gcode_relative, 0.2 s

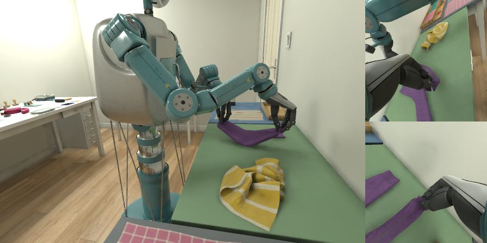R 583 -119 866, -2 0 -100, 99 11 -2, 0, tips 15 40 125, 21 53 126, 4 51 125. L 366 -32 868, 2 -1 -100, -68 74 -2, 0, tips 13 -38 126, 20 -50 125, 4 -49 125. Base. Camera 413 -872 1132, -24 92 -30, 97 24 -6

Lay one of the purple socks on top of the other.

T1 G91 G1 X-0.8 Y28.5 Z8.6 A-0.3 B-0.4 C-1.6 S0.0
T2 G91 G1 X-1.4 Y35.2 Z8.0 A0.0 B0.5 C-1.0 S0.0
